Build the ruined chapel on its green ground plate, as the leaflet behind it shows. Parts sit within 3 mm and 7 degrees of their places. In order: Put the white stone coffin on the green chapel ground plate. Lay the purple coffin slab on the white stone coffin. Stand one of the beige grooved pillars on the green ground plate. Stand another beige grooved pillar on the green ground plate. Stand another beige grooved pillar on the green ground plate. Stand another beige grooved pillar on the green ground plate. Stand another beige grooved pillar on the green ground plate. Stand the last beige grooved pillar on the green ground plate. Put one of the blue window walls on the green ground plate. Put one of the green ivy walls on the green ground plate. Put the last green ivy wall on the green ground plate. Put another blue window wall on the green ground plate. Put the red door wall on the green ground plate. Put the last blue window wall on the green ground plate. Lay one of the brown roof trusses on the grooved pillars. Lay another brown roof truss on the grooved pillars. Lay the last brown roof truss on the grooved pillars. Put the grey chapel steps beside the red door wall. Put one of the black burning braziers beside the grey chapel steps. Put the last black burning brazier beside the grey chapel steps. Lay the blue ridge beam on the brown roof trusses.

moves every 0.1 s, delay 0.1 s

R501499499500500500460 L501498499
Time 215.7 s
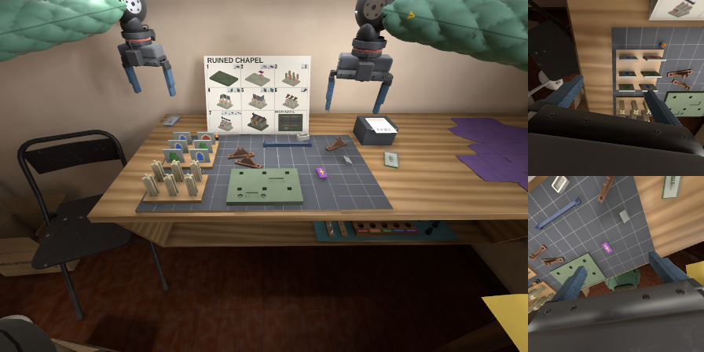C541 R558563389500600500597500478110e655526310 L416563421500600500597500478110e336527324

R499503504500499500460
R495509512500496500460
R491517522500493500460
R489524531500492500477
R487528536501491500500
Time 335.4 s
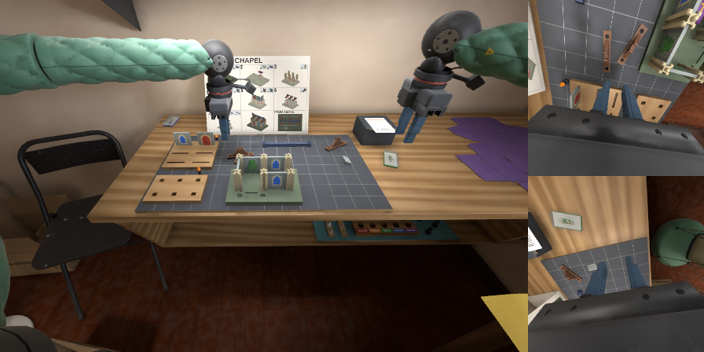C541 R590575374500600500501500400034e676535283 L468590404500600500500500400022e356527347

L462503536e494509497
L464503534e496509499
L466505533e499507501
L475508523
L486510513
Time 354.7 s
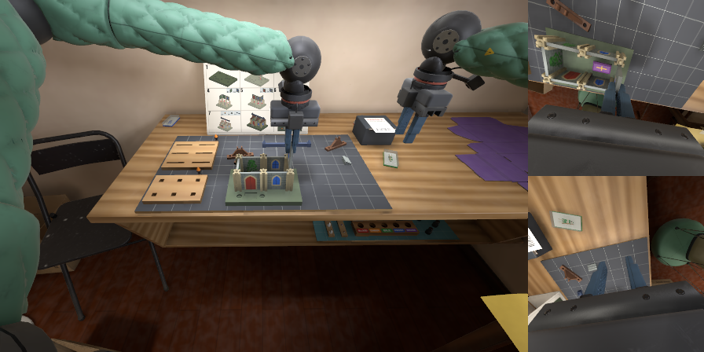C541 R590575374500600500501500400034e676535283 L517585373500600500600500500005e394505362

L499514500
L499517499e505510506
L499519499500500499500e505510506
L499519499
L499517499
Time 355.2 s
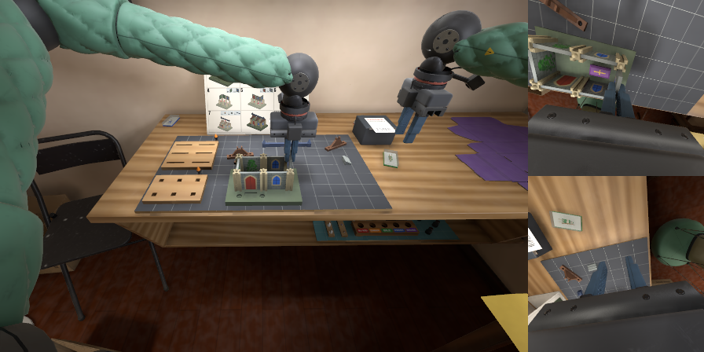C541 R590575374500600500501500400034e676535283 L517593373500600500600500500005e395508363

L498515499
L499511499
L499506499
hold
hold
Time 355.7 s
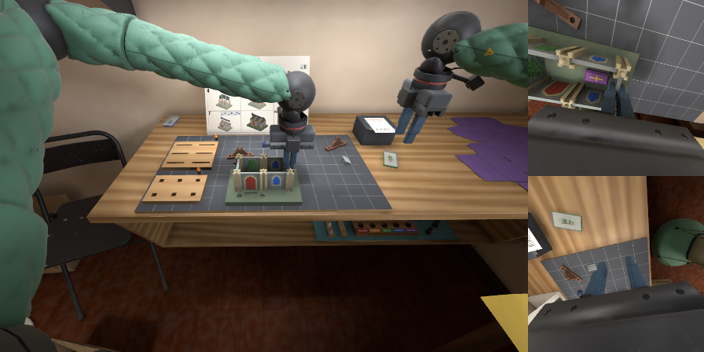C541 R590575374500600500501500400034e676535283 L518600373500600500600500500005e396512365

L499499499500500500511
hold
hold
hold
R496501504500499500490 L498492499
R492505514500496500500 L498479499
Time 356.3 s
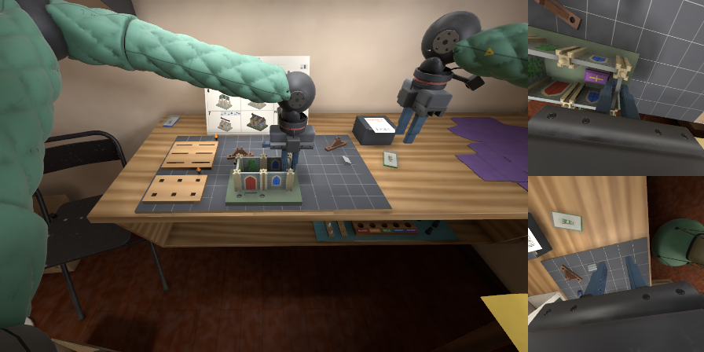C541 R590575374500600500501500400034e676535283 L517600373500600500600500500016e396512365

R487511526500492500500 L487470500e489489491
R482515536500489500500 L469468499
R479518542500488500500 L453472499
R479518544500488500500 L446480499
R479521544500487500500e470509540 L443485499e450508474
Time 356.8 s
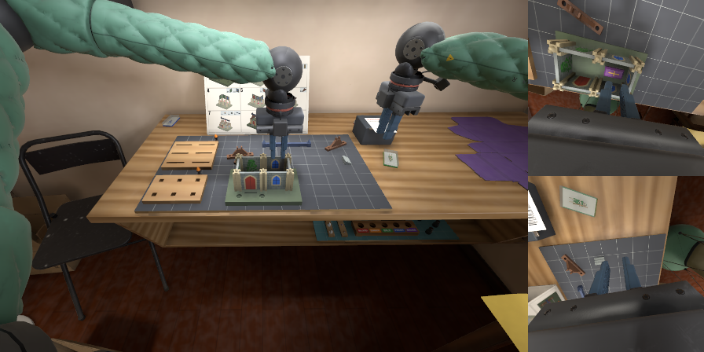C541 R583581389500600500515500401024e668537296 L506588373500600500600500500016e383508358

R481520544501487499500 L444488498e452508472
R481520544501487500500 L444487498
R480520544501487500500 L443488498
R482520541501488500500 L444488499e457517468
R484520537501489500500 L443488499e458516465
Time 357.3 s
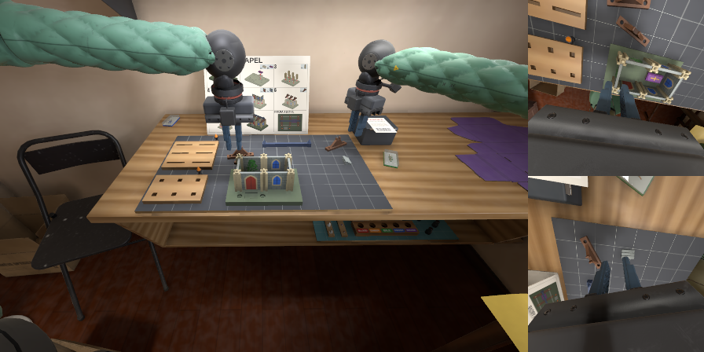C541 R574593412500600499538499407024e653541314 L477581373501600500600499500016e355513341

R489518526501492500500 L444487498
R494515514501495500500 L445487498
R499510505 L444487498
L444487498e469524464
R501499499 L448489498e474522467
